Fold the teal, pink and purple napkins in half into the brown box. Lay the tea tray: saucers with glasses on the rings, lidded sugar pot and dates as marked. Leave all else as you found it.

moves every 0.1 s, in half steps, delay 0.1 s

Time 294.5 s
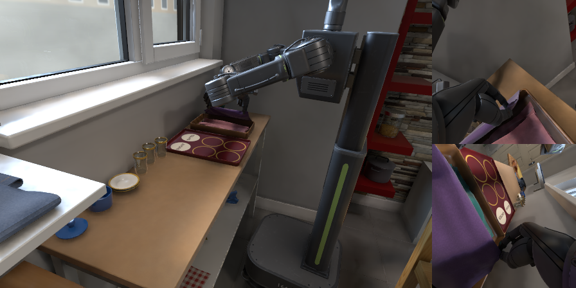C526 R492607580462591515466501406000t509540601i519542603m505538553r491536547l482535542e581541617 L537607564500600501466501406000t514467603i515455603m505462553r492464547l481465543e505559472

hold
hold
R501498498
hold
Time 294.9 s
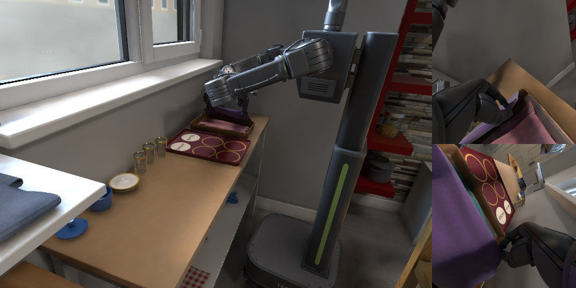C526 R492607580462591515466501406000t509542600i519540603m505538553r491536547l482535542e581541617 L537607564500600501466500406000t514467603i515455603m505462553r492464547l481465543e505559472

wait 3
R501500496 L501500496
R501502493499500502500 L499502492
R498506486497500500500 L495506486
R495510481496500502500 L493510479
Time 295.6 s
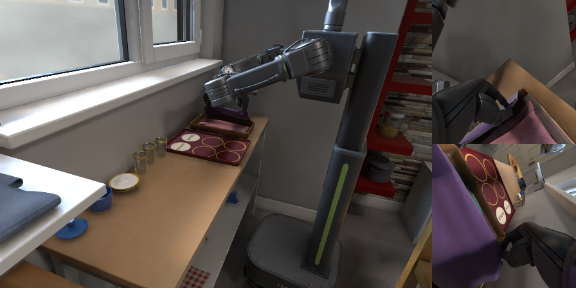C526 R492608580462591514466500406000t509544600i519539602m505538553r491536547l482535542e581542617 L537607563500600501466500406000t514467603i515455603m505462553r492464547l481465543e505559471

R492514474494500501500 L490516474
R491518470493500502500 L488518470
R490520467493500502500 L487520467
R489520466492500504500 L487520467
